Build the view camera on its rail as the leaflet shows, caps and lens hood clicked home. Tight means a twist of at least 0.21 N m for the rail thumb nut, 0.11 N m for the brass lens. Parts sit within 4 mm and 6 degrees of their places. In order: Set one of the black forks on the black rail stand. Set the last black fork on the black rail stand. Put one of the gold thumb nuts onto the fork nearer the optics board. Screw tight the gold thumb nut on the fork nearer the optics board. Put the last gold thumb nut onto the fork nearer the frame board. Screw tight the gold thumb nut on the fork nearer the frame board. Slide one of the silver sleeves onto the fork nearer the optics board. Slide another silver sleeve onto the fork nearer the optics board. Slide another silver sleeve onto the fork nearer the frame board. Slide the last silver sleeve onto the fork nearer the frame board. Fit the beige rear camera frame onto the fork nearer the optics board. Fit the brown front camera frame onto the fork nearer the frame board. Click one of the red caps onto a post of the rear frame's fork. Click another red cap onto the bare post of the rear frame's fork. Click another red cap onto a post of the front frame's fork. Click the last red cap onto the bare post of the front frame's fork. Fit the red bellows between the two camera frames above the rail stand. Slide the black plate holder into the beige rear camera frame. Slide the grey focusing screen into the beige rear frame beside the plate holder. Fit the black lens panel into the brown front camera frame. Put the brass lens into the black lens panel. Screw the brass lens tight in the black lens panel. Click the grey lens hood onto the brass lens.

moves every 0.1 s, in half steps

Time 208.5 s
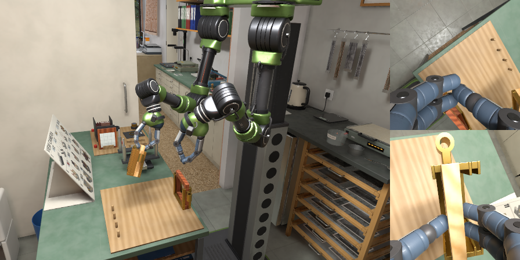C522 R451621504468582453407463499010t500486644i512514647m488514647e506601590 L495605450476597491407480532000t500506645i512497646m488497646e565604508

R503478519505560446500
R505476519508560447500
R506474522516560450500
R507472525520562452500t500512495i500486494m500487495
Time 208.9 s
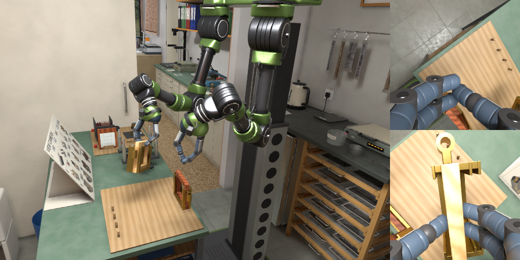C522 R452618507481593468406492532010t500486644i512514647m488514647e502599588 L495605450476597491407480532000t500506645i512497646m488497646e565605508

R507468526525564459500
R508466529529566464500
R509464532526568474500
R511464532520572482500
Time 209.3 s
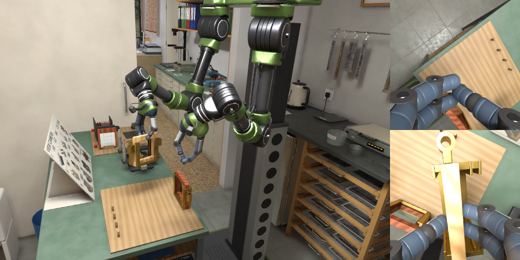C522 R453613512491599487421502562010t500486644i512513647m488513646e499597585 L495605450476597491407480532000t500506645i512497646m488497646e565604508

R510464534512574492500
R512466535506570496500
R511470531500558500500
R508476523500542500500
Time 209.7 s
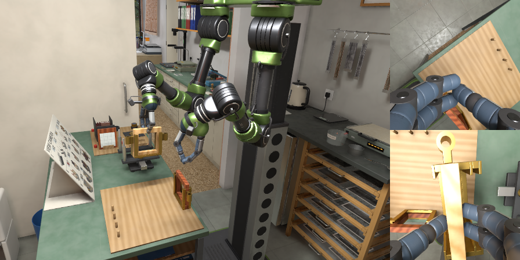C522 R455607517492600495455501589010t500486644i512513647m488513646e502599588 L495605450476597491407480532000t500506645i512497646m488497646e565605508

R505486515
R501492507500510500500
hold
hold
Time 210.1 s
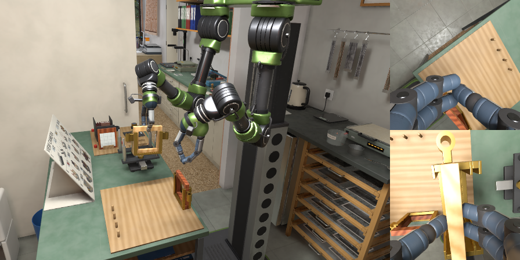C522 R455606518492600496462501592010t500486644i512513647m488513646e503599588 L495605450476597491407480532000t500506645i512497646m488497646e565605508

hold
R503498503
hold
hold
R502498505
